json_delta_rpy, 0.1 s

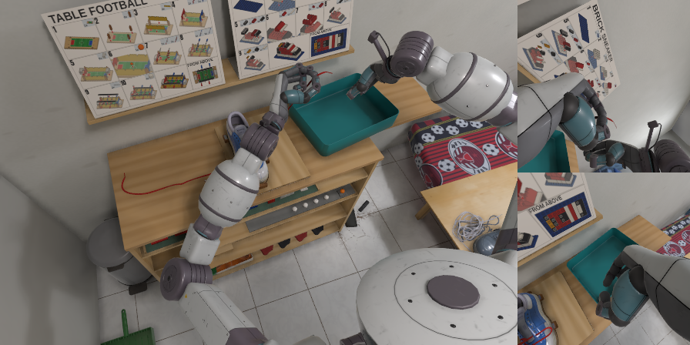R 784 -283 1093, 14 56 -82, 57 -72 -40, 3, tips 24 41 133, 27 75 135, 9 54 92. L 787 -151 1208, -6 -98 19, -99 3 -14, 0, tips 24 -49 133, 28 -64 136, 9 -56 79. Base. Camera 176 271 1826, 51 -20 -84, -37 -93 0

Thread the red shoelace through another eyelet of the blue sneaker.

{"right": {"position": {"x": -3.1, "y": 0.9, "z": -0.6}, "rotation": {"roll": -3.4, "pitch": -4.1, "yaw": 5.1}}, "left": {"position": {"x": -3.9, "y": 8.4, "z": 12.5}, "rotation": {"roll": -1.0, "pitch": -0.2, "yaw": 0.0}}}
